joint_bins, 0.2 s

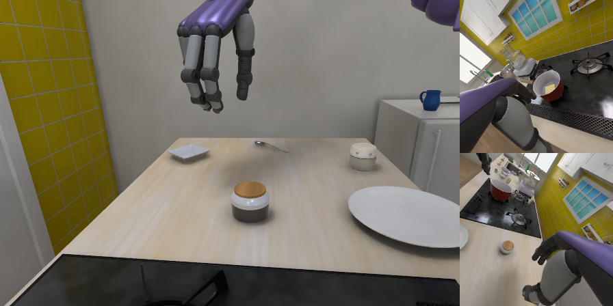R joints 18 117 -15 112 114 -47 -2, 614 -680 207, -6 -3 -100, 97 25 -7, 83, tips 26 27 218, 41 136 219, 11 136 219, -17 71 115, -37 68 104. L joints 93 16 -75 103 54 -100 78, 760 -10 173, 0 0 -100, -100 0 0, 168, tips 26 19 216, 37 -182 218, 7 -183 219, -22 -184 213, -49 -181 180. Torso joints 406. Camera 1002 -155 301, -56 -76 -34, -80 61 -4

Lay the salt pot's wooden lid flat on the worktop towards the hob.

114 128 138 125 139 129 110 126 128 128 128 128 128 128 128 128 128 128 128 128 128 128 128 128 128 128 128 128 128 128 255 128 128 128 128 128 128 128 128 128 128 128 128 128 128 128 129
